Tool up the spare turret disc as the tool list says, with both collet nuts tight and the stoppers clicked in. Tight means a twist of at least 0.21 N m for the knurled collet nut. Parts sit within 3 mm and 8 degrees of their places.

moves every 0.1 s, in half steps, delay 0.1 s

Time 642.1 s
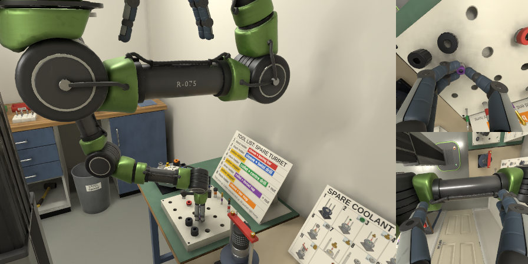C523 R486508374500600500590500544126t500425646i512574647m488574647e531532396 L502696478500600500515500599007t500513645i512488647m488490647e416616456

L478458532
L460454562
L448454586499498501500
L436454605
L431456613497496500500
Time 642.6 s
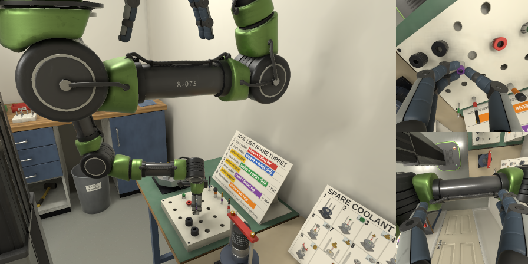C523 R486508374500600500590500544126t500425646i512574647m488574647e531532396 L496687489500600499514501599007t500513645i512488646m488490647e409617457

L428458616i500503499
L429460618499496501500t500496499
L429464618m500504499
L429464618499496501500
L426466618
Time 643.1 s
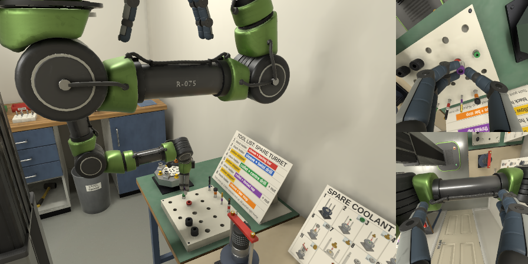C523 R486508375500600500590500544126t500425646i512574647m488574647e531532396 L482679513499600497511503599006t500512645i512488646m488490647e404618458

L428466619499496501500
L428470619
L428470619500496500500
L428474619
L426474621499496501500
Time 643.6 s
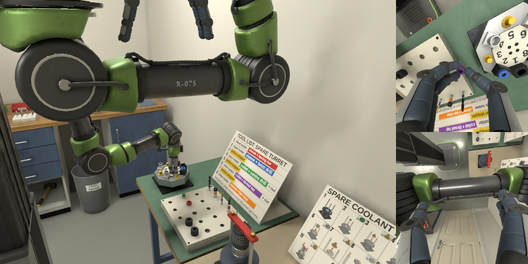C523 R486508375500600500590500544126t500425646i512574647m488574647e531532396 L468673538499600495509505599006t500513645i512488646m488490647e406617463

L426478621
L428482619499496501500
L429492615
L435502606
L451516578501498501500
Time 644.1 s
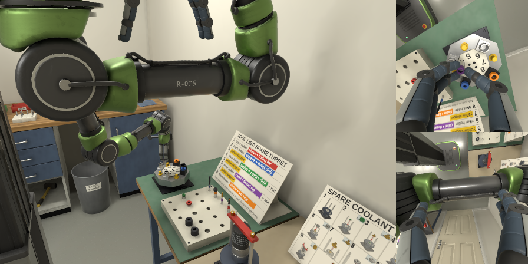C523 R486508375500600500590500544126t500425646i512574647m488574647e531532396 L454670564499600493507507600006t500513645i512488646m488490647e409615476

L469526547
L485528519
L492520506
L497510500500500500500
hold
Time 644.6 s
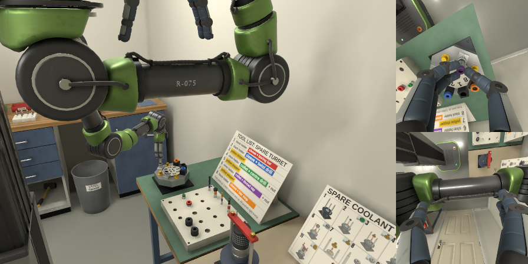C523 R486508375500600500590500544126t500425646i512574647m488574647e531532396 L448675572498600494506506600006t500513645i512488646m488490647e410613481

hold
hold
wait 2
L500498494
hold
hold
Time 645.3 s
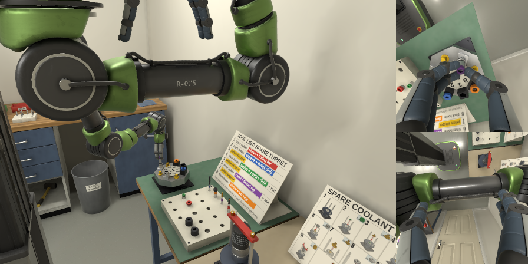C523 R486508375500600500590500544126t500425646i512574647m488574647e531532396 L448675572498600493506507600006t500513645i512488646m488490647e410613481

hold
hold
L499496499504500496500
L497496497507500493500
L497502497
L497508497
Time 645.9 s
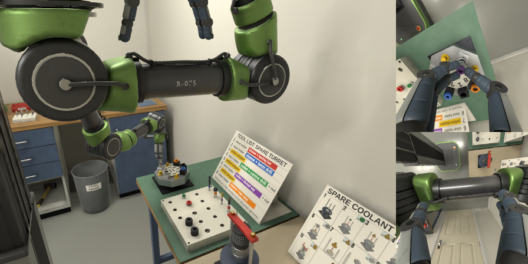C523 R486508375500600500590500544126t500425646i512574647m488574647e531532396 L448675572501600495506505600006t500513645i512488646m488490647e409614479

L498520496
L498526496
L500530497
L499526499
L499516499
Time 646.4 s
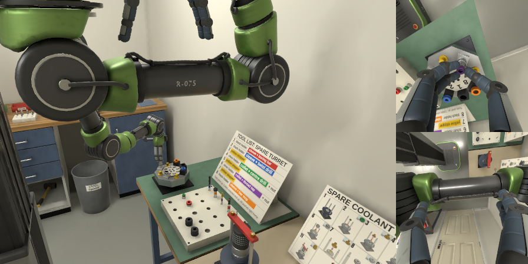C523 R486508375500600500590500544126t500425646i512574647m488574647e531532396 L448680572501600496506504600006t500513645i512488646m488490647e409614479

hold
hold
hold
Lt500498499i500502499m500502499
Lt500501500i500501500m500501500
Lt500502500i500498500m500498500
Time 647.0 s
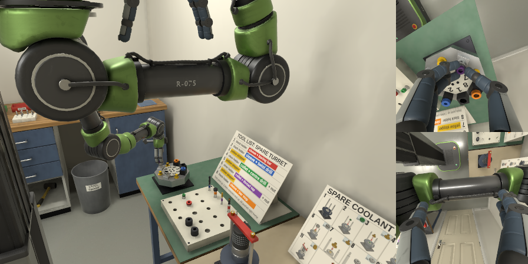C523 R486508375500600500590500544126t500425646i512574647m488574647e531532396 L448681572501600496506504600007t500513645i512488646m488490647e409614479

Lt500503500i500497500m500497500
Lt500503500i500495500m500496500
hold
Li500498500m500496500
hold
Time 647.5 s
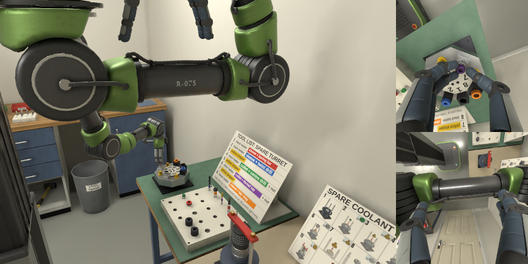C523 R486508375500600500590500544126t500425646i512574647m488574647e531532396 L448681572501600496506504600015t500517645i512483646m488485647e409614479

L500492497
L500482497
L509470481t500503500i500498500m500497500
L524464457501500501500
L545472427
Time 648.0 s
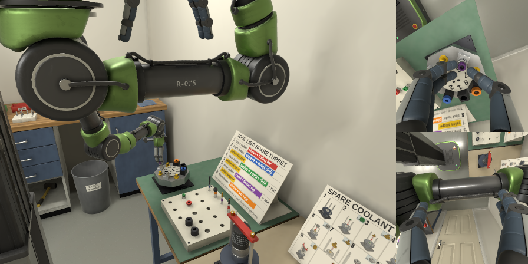C523 R486508375500600500590500544126t500425646i512574647m488574647e531532396 L450678570501600496506504600019t500519645i512482646m488482647e409614477

L561486404
L570506389501500501500i500499500
L572518384
L572528384503500500500
L571532385
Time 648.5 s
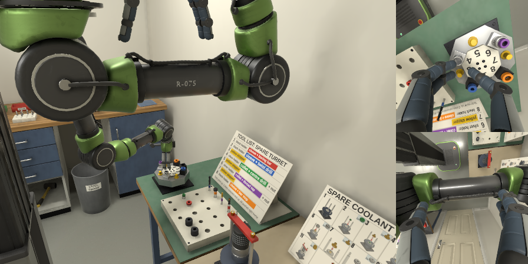C523 R486508375500600500590500544126t500425646i512574647m488574647e531532396 L464678548500600498506502600021t500520645i512481647m488481647e407617465

L571540385
L569542387500500500500
L567548392
L563550400500500500500
L549552420
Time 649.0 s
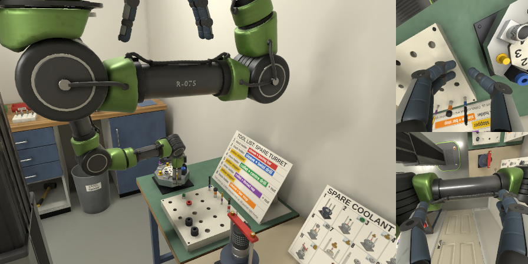C523 R486508375500600500590500544126t500425646i512574647m488574647e531532396 L478688525500600499506501600022t500520645i512481647m488481647e406617460

L533548448
L516540474
L505528489
L500516497
hold
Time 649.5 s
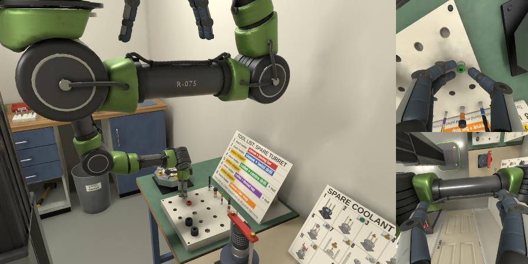C523 R486508375500600500590500544126t500425646i512574647m488574647e531532396 L482696518500600499506501600022t500520645i512481647m488481647e408617461

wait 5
L497500500
hold
hold
L499500499t500495500i500505500m500506500
L499502499
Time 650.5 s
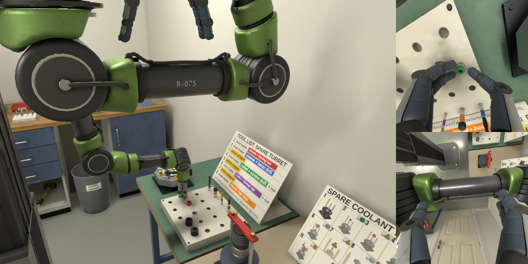C523 R486508375500600500590500544126t500425646i512574647m488574647e531532396 L482696519500600499506501600020t500519645i512481647m488482647e408617461

Lt500495500i500505500m500506500
L499502499t500495500i500505500m500506500
Lt500495500i500505500m500506500
Lt500495500i500505500m500506499
Lt500501500i500502500m500501499
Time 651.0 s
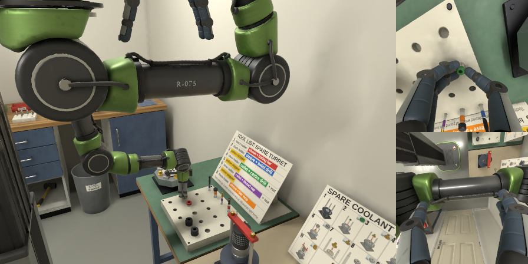C523 R486508375500600500590500544126t500425646i512574647m488574647e531532396 L482697519500600499506501600007t500513646i512488647m488489648e408617461

Lt500496498i500502499m500504498
Lt500495497i500503498m500505498
L497496500t500494498
L497484500t500496499m500504499
L497468503m500503499
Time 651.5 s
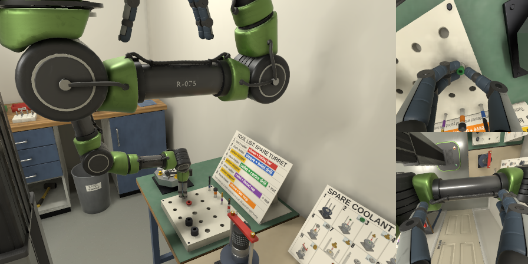C523 R486508375500600500590500544126t500425646i512574647m488574647e531532396 L482696519500600499506501600006t500512645i512488646m488490647e408617461

L486442517i500503499
L474418536
L453408561499500501500
L438412582496500502500
L426424595494500503500
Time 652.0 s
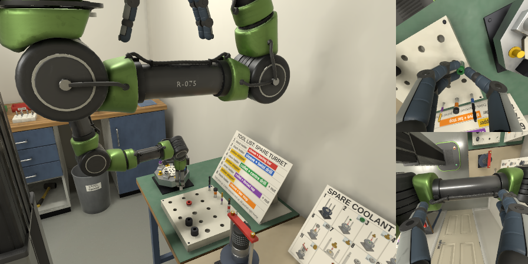C523 R486508374500600500590500544126t500425646i512574647m488574647e531532396 L476682527500600498506502600006t500513646i512488646m488490647e405617460

L422434605493500502500
L422448605494500503500
L426462601496500502500
L441486576
L459508549499500501500
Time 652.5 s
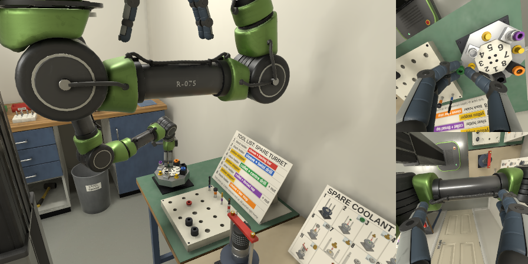C523 R486508375500600500590500544126t500425646i512574647m488574647e531532396 L461672548499600494506506600006t500512646i512488646m488490647e407617466

L477518525
L489518509
hold
hold
L500500497
